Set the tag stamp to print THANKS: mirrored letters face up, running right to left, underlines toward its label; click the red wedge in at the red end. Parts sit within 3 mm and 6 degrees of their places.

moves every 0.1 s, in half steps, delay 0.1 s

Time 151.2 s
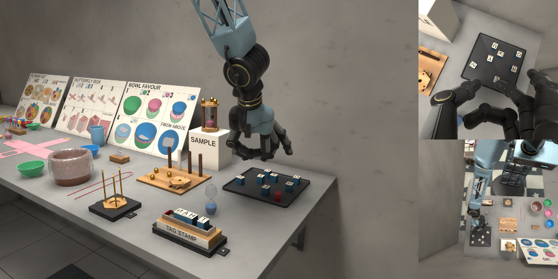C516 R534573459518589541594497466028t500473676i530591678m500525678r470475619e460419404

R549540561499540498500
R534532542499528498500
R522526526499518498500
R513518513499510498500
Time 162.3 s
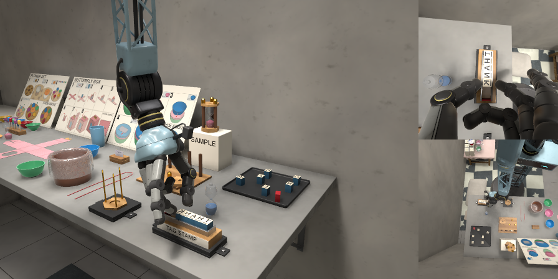C516 R482583410533590470441494419028t500473676i530591678m500525679r470475619e451410408

R512440523500462500500
R522452538500446500500
R531466556500438500500
R539478568502438499500
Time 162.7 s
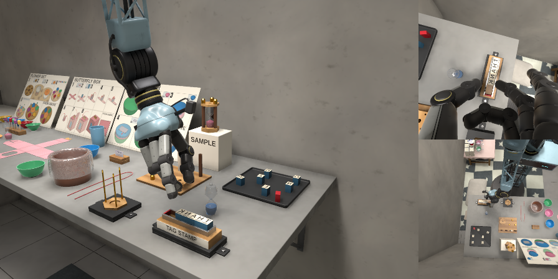C516 R485570415539590479463494407028t500473676i530591678m500525679r470475619e441399405

R544488579503440501500e482482487
R550496585503442501500e492492491
R553502590503444501500e501500502
R555510593502446499500e508508509
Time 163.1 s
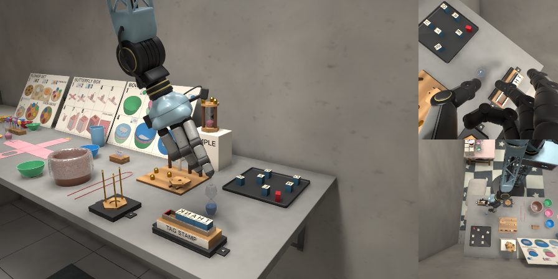C516 R494566431544590497505495400028t500473676i530591678m500525679r470475619e440397404

R557516596502450499500e514518515
R560524597503452501500e522526519
R560532597503452501500e530534524
R559540595503454501500e535542525
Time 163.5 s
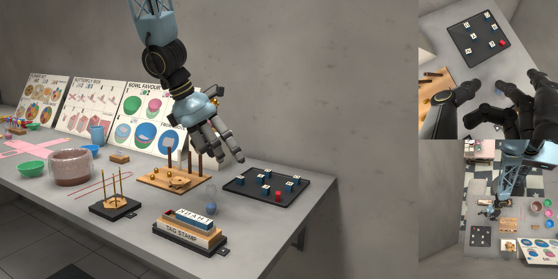C516 R505569451542590513540495409028t500473676i530591678m500525679r470475619e444403408

R550548582503462501500e538548518
R542550566503470501500e535546511
R531544542502480499500e530538502
R520538523
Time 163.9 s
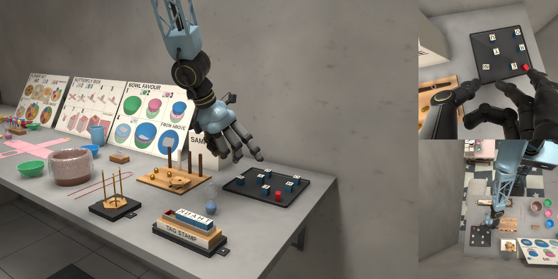C516 R515577468536590524564495423028t500473676i530591678m500525679r470475619e453414414

R509526511502498499500
R503518505
R503510501
hold
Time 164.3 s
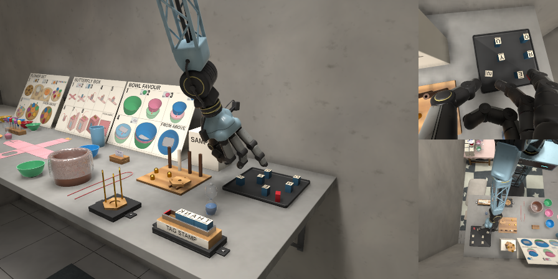C516 R518583472535590526567495426028t500473676i530591678m500525679r470475619e457420414

hold
hold
R510512508502500499500
R520524513503500498500
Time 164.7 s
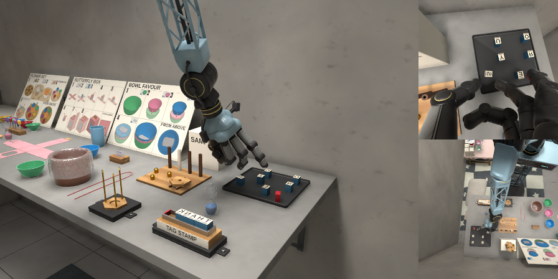C516 R518583471535590526567496426028t500473676i530591678m500525679r470475619e458420413

R524540515506500494500
R524544515508500490500
R515544509
R509540506
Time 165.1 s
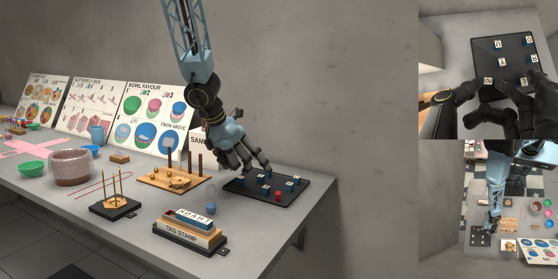C516 R522589474538588529567496426028t500473676i530591678m500525679r470475619e465429409

R503532505
R501524502502500499500
R499516498
R499510498
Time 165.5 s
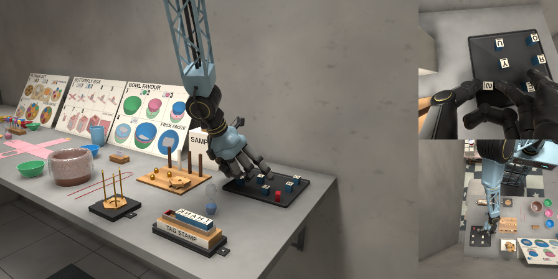C516 R524596475539587530567496426028t500473676i530591678m500525679r470475619e470436406

R500506500
hold
hold
hold
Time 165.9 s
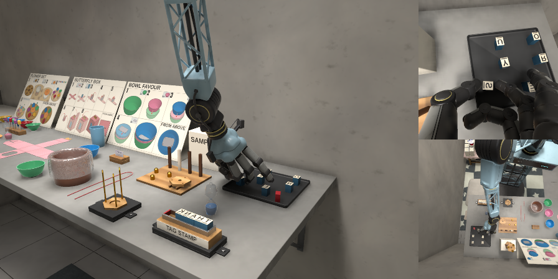C516 R524597475540586531567496426028t500473676i530591678m500525679r470475619e470437405

Rt500504500m500494499
Rt500511500
Rt500513500
Rt500506500
Rm500495500
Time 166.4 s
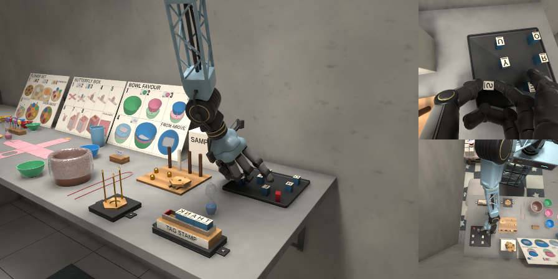C516 R524597475540587531567496426018t500480676i530591678m500521678r470475619e470438405

Rm500491499
Rt500500498m500488498
Rt500499497m500486497
Rt500500496m500486495
